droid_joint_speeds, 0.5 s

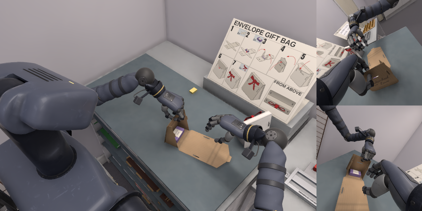R joints 42 33 -32 86 108 -76 -53, 522 -94 930, -13 52 -84, 13 85 51, 35, tips 15 20 124, 21 70 126, 4 70 125, -12 70 122, -27 73 109. L joints 45 35 -42 109 75 -73 -21, 492 66 914, 4 -12 -99, -29 95 -13, 0, tips 17 -36 106, 20 -49 106, 6 -45 63, -10 -43 56, -22 -41 51. Torso joints 658. Base. Camera 32 -340 1652, 47 51 -72, 68 -73 -7

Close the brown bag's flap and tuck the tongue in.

[0.12, 0.03, 0.05, -0.58, 0.10, -0.55, -0.86, 0.68, 0.000, 0.015, 0.001, 0.000, -0.005, 0.000, 0.000, -0.003, 0.000, 0.000, 0.000, 0.000, 0.000, 0.000, 0.000, -0.08, 0.11, 0.08, 0.05, 0.10, 0.05, -0.09, 1.00, 0.000, 0.000, 0.000, 0.000, 0.000, 0.000, 0.000, 0.000, 0.000, 0.000, 0.000, 0.000, 0.000, 0.000, 0.000, 0.000, 0.000, 0.000, 0.000]
